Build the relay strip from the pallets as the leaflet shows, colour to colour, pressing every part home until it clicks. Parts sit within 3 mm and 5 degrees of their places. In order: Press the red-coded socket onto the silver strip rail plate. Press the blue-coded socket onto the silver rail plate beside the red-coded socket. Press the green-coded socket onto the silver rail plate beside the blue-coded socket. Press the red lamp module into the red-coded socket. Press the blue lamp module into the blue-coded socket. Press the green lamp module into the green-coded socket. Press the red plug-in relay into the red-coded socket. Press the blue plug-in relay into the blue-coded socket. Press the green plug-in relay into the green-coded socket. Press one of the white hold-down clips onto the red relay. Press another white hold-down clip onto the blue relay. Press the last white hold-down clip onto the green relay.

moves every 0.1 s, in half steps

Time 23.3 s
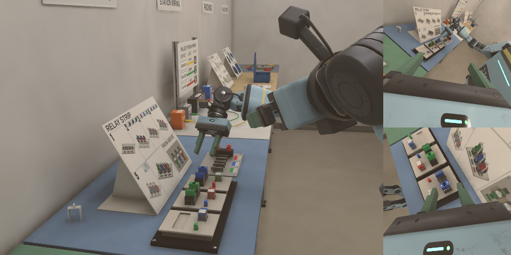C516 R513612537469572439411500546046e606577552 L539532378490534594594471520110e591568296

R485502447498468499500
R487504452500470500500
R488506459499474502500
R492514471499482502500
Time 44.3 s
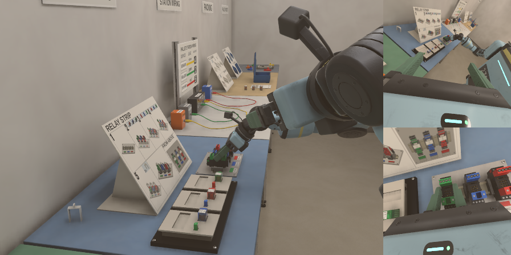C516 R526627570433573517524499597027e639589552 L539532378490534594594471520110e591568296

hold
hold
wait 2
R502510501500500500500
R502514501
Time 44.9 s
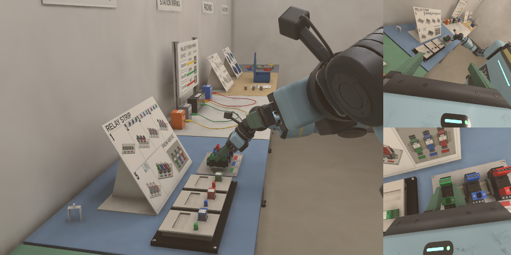C516 R526627570433572517523499597027e639589552 L539532378490533594594471520110e591568296

R502518501499500497500
R503520499498500495500
hold
hold
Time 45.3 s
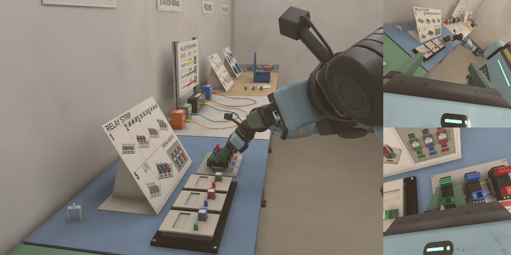C516 R526628570433573517523499597027e639590552 L539532378490533594594471520110e591568296

hold
R504520500500500496500
R504526500
R504534500498500493500
R505542498497500490500
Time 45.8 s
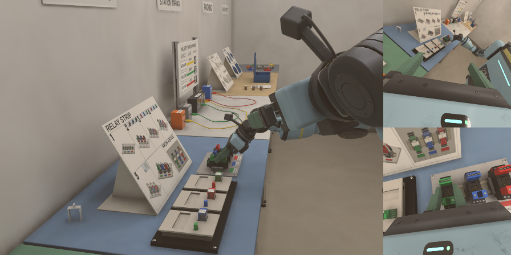C516 R526629570434573517523498597027e639590552 L540532378490533594594471520110e591568296

R504546500
R503546499495500491500
hold
hold
R500536500498502495500
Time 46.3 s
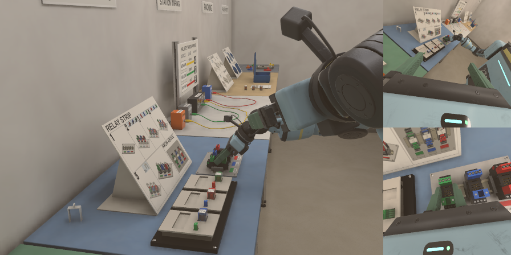C516 R527631570434574517523499597027e638590552 L540532378490533594594471520110e591568296

R497534501499502497500
hold
R497532501
R497522501499500497500
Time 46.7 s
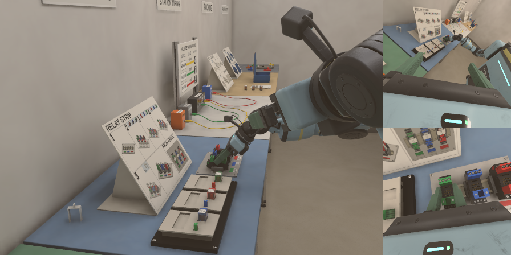C516 R526631570434573517524498597027e638590551 L540532378490533594594471520110e591568296

R497512501498500499500
R497500501500500500500
R497492501499500502500
R497490501
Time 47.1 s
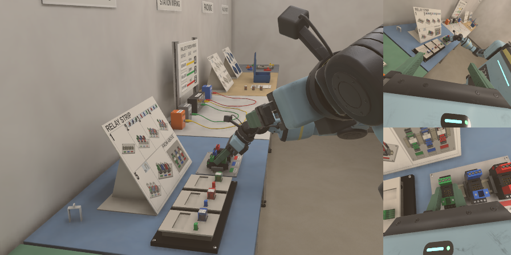C516 R526630570434574517524499597027e639590552 L539532378490534594594471520110e591568296

R497490501501500503500
hold
hold
hold
R499498502499500497500
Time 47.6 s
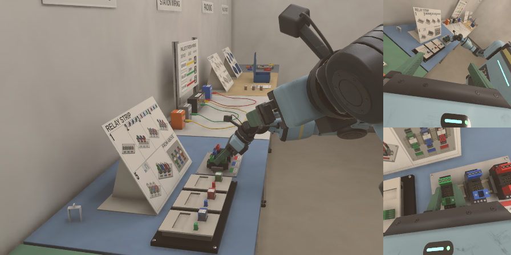C516 R526630570434574517524499597027e639590552 L539531378490534594594471520110e591568296

R499504504498500495500
R499506504
R499506504500500500515
hold
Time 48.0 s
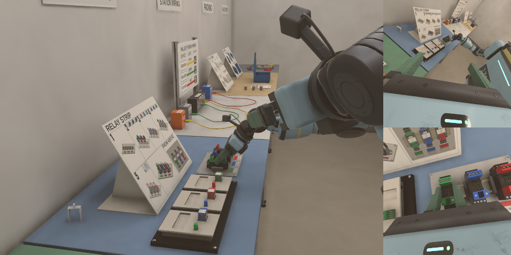C516 R526630570436575516523499597028e637589552 L540532378490533594594471520110e591568296

hold
R503506499
hold
hold
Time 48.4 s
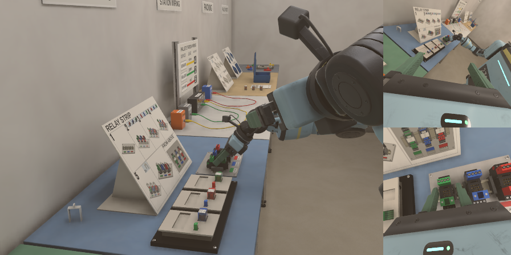C516 R526631570436575516523499597042e638589552 L539532378490533594594471520110e591568296

hold
hold
R500484500
R499466497
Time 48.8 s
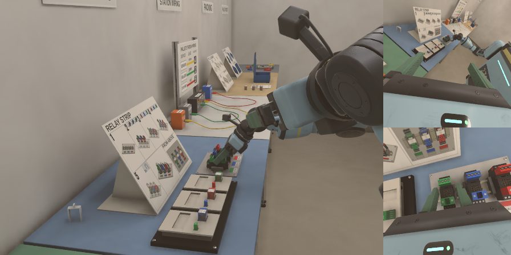C516 R526629570436575516524499597042e638589552 L539532378490534594594471520110e591568296

R499450491501494498500
R498444484501488498500
R495454474500480500500
R494470465498472499486
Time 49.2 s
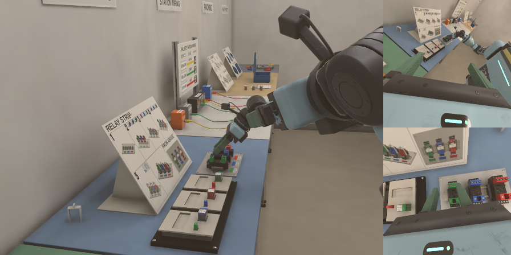C516 R525618566435575509512499599042e637583556 L539532378490533594594471520110e591568296

R494482461498468499500
R493490458499466502500
R492496456499464502500
R492498454500464500500
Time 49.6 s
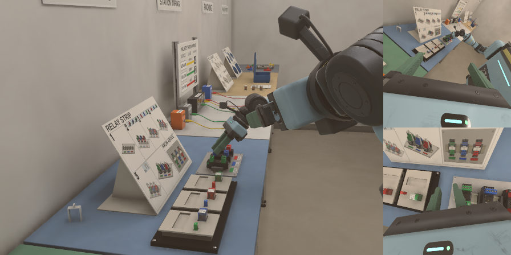C516 R523616556435575491485500599028e636580558 L539532378490534594594471520110e591568296

R493500452500462500500
R495500453500462500500
R494500455500462500500e480506496
R494500455497462501500
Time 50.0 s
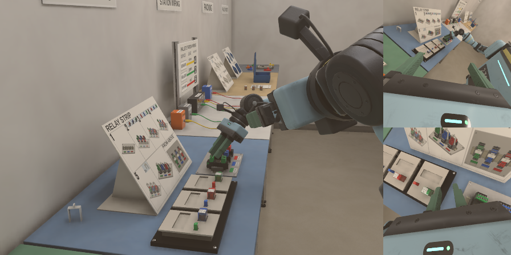C516 R522616546440575472457500590028e632579558 L539532378490534594594471520110e591568296

R495500453497462501500
R496498455500464500500
R496502455500464500500
R497502454500462500500
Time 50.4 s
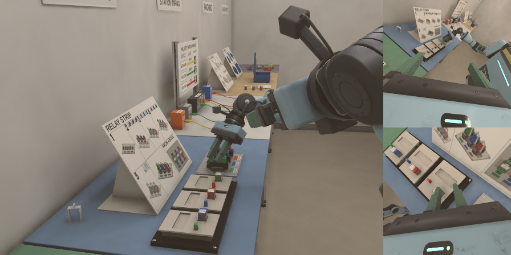C516 R521616537449574457436500577028e626580557 L539532378490534594594471520110e591568296

R497500454500462500500
R498500456500464500500
R497500458500464500500
R497502458499464502500
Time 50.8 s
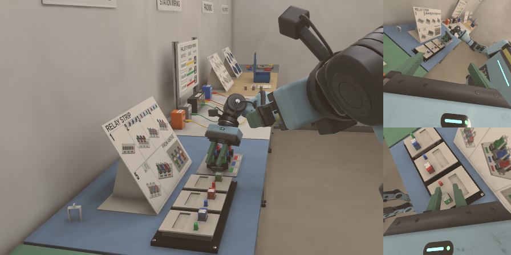C516 R520616526465574443415500552028e617582554 L539532378490534594594471520110e591568296

R498504461499466502500
R499506463500468500500
R499508465500470500500
R497514469500472500500
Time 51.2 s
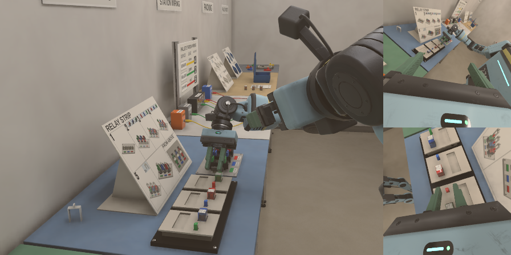C516 R520618517479573435405500530028e609584550 L539532378490534594594471520110e591568296

R498522478500480500500
R498524488500490500500
R500516496500496500500
hold
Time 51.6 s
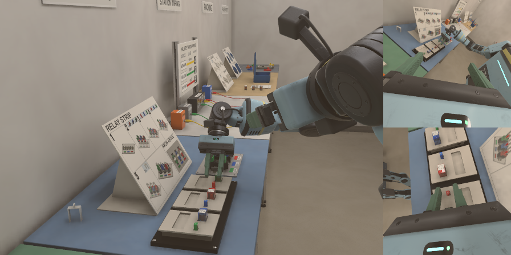C516 R520621515484573434403500523028e605585547 L539532378490534594594471520110e591568296

hold
hold
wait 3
R503510497501500498500
R504520495501498498500
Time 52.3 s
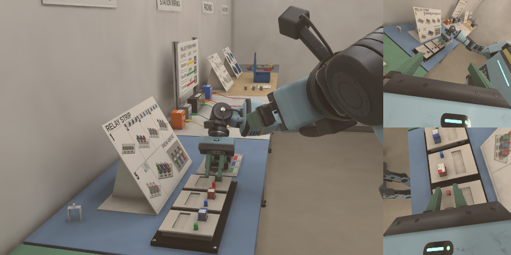C516 R520623514485574434403500523028e605585547 L539532378490534594594471520110e591568296

R503524497
R501522498
hold
R501504498
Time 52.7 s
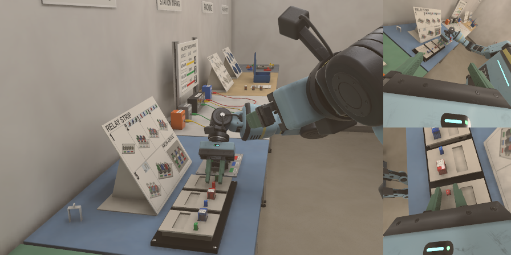C516 R520626514486574434402500522028e605587546 L539532378490534594594471520110e591568296

R500500500500500500472
hold
hold
hold
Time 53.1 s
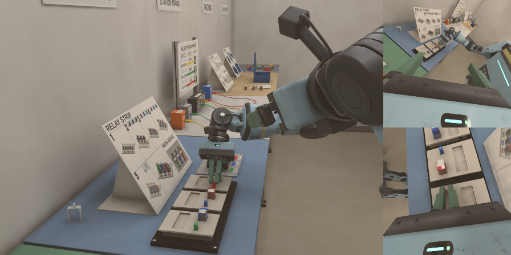C516 R520626514486574434402500522008e605587546 L539532378490534594594471520110e591568296

hold
hold
R500484500
R501466503500502500500
R503450510500506500500
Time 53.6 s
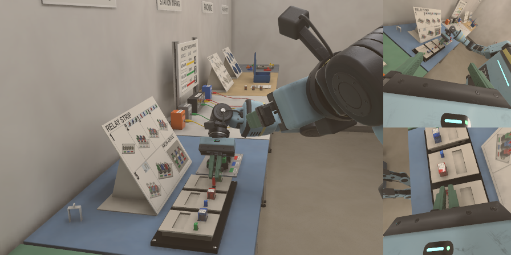C516 R520621514485574434403500523008e605585547 L539532378490534594594471520110e591568296

R505446521500512500500e515484517
R509456538500520500500
R510474551500528500500
R513490561498534499500
